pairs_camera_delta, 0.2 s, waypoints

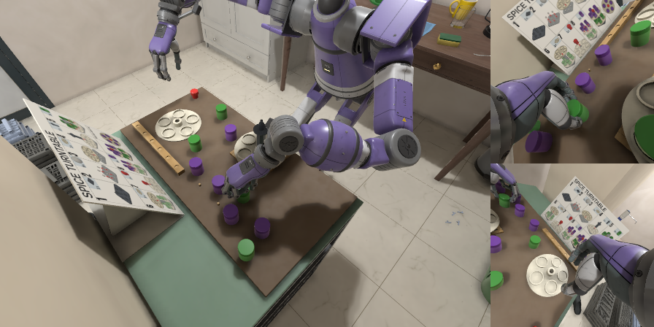R -241 -304 819, 3 62 79, -44 71 -54, 50, tips 15 14 124, 24 79 125, 7 79 126, -10 41 66. L -8 72 696, 3 62 79, 95 -25 16, 36, tips 15 -20 125, 24 -71 125, 6 -72 125, -10 -40 66. Base. Camera 652, -3 -62 -79

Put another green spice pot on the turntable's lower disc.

R: position x=+0 y=+0 z=+0 rotation rx=+0.0 ry=+0.0 rz=+0.2 grip=-1 thumb thumb_x=+0 thumb_y=+0 thumb_z=+0 index index_x=+1 index_y=+0 index_z=+0 middle middle_x=+0 middle_y=+0 middle_z=+0 ring ring_x=+0 ring_y=+0 ring_z=-1 | L: position x=+0 y=+0 z=+0 rotation rx=+0.0 ry=+0.1 rz=+0.2 grip=-17 thumb thumb_x=+1 thumb_y=-13 thumb_z=-3 index index_x=+0 index_y=+4 index_z=-1 middle middle_x=+0 middle_y=+5 middle_z=-2 ring ring_x=+0 ring_y=+0 ring_z=-3 | base forward=+0 left=+0 turn_left=+0.0
